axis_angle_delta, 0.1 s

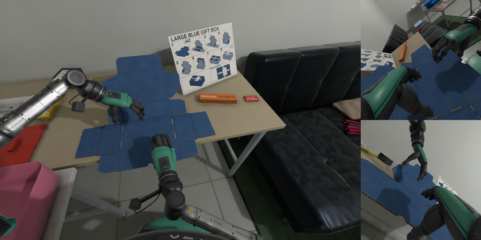R 379 110 824, 62 22 -75, 71 25 66, 96, tips 15 -12 123, 21 106 124, 4 106 125, -13 107 122, -28 104 102. L 479 237 895, -2 -3 -100, -31 95 -2, 83, tips 15 3 124, 21 -95 126, 4 -96 125, -12 -97 121, -28 -97 106. Base. Head 3 45. Camera 119 5 1331, 65 4 -76, 6 -100 -1

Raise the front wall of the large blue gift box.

right position: 0.0 0.0 0.0; rotation: -0.75 0.57 0.32 0.1; thumb: 0.1 0.1 0.1; index: 0.0 0.0 0.0; ring: 0.0 0.0 0.0; little: 0.0 0.0 0.0
left position: -0.1 -0.1 -5.3; rotation: 0.30 -0.52 -0.80 1.9; thumb: 0.0 0.0 0.0; index: 0.0 0.1 0.0; middle: 0.0 0.0 0.0; ring: 0.0 0.0 0.0; little: 0.0 0.1 0.0
base: 0.0 0.0 0.0
